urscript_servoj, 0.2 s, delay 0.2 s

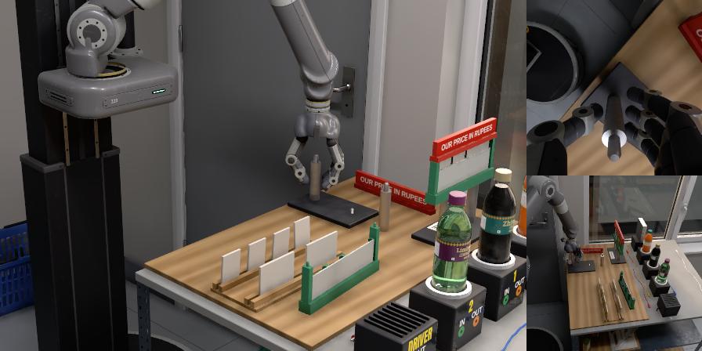R joints -46 47 6 106 -18 31 9, 389 407 88, 0 0 -100, 74 68 1, 32, tips 0 -29 175, 30 26 178, 0 27 179, -30 26 178. Torso joints 880. Base. Camera 1774 -1085 865, -68 64 -36, 68 73 1
servoj([-0.8097, 0.8284, 0.1004, 1.8548, -0.3069, 0.5341, 0.1508])
rq_move(201)
set_thumb([0.000, -0.029, 0.175])
set_index([0.030, 0.026, 0.178])
set_middle([0.000, 0.027, 0.179])
set_ring([-0.030, 0.026, 0.178])
set_torso([0.880])
set_base([0.000, 0.000, 0.0000])

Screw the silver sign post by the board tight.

servoj([-0.6660, 0.8508, 0.2755, 1.8503, -0.5916, 0.5798, -0.4780])
set_index([0.030, 0.026, 0.177])
set_ring([-0.030, 0.026, 0.177])
set_base([0.000, 0.000, 0.0001])
